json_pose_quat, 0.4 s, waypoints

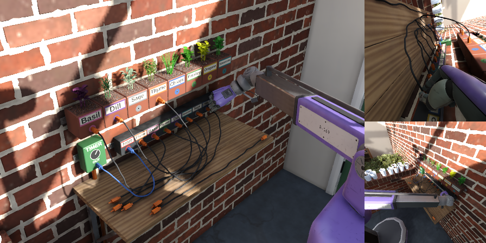R 806 -286 91, 61 -7 -79, 11 99 0, 0, tips 17 43 121, 16 62 122, 7 34 75, -8 29 68, -17 30 60. Base. Camera -27 817 878, 58 -62 -53, -73 -68 0
{"arm": {"position": [0.806, -0.286, 0.091], "rotation": [0.323, 0.054, 0.945, -0.019], "gripper": 0.000, "thumb": [0.017, 0.043, 0.121], "index": [0.016, 0.062, 0.122], "middle": [0.007, 0.034, 0.075], "ring": [-0.008, 0.029, 0.068], "little": [-0.017, 0.030, 0.060]}, "base": [0.000, 0.000, 0.000]}

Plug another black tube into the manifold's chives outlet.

{"arm": {"position": [0.804, -0.287, 0.094], "rotation": [0.324, 0.055, 0.944, -0.020], "gripper": 0.008, "thumb": [0.015, 0.029, 0.122], "index": [0.015, 0.067, 0.123], "middle": [0.007, 0.036, 0.086], "ring": [-0.009, 0.031, 0.078], "little": [-0.018, 0.032, 0.070]}}
